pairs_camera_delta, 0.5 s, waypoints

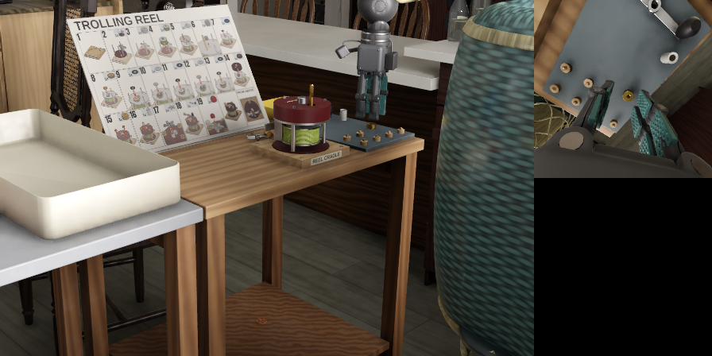R 233 -156 1738, -2 94 33, 42 -29 86, 40. Camera 473, 1 -95 -33

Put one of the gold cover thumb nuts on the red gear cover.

position x=+4 y=+4 z=+7 rotation rx=+0.1 ry=-0.1 rz=-0.5
